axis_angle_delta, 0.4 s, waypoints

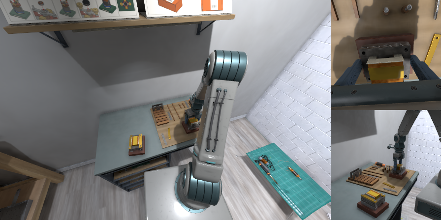R 471 -151 83, 0 0 -100, 13 -99 0, 96. Base. Camera 2 137 748, 67 -11 -73, -17 -99 0

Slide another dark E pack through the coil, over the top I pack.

position: 0.0 0.0 0.0; rotation: -0.34 0.93 -0.16 0.1; gripper: 11.0
base: 0.0 0.0 0.0
